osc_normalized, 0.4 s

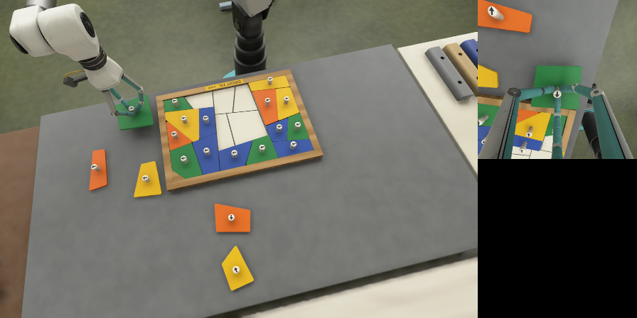R 183 -596 56, 0 0 -100, -72 69 0, 10, tips 0 -12 199, 10 5 199, -9 5 199. Base. Camera 743 -565 700, -33 20 -92, 58 81 -4

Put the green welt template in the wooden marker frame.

[0.061, 0.068, 0.058, -0.006, 0.001, 0.192, 1.00, 0.000, 0.000, 0.000, 0.000, 0.000, 0.000, 0.000, 0.000, 0.000, 0.000, 0.000, 0.000]
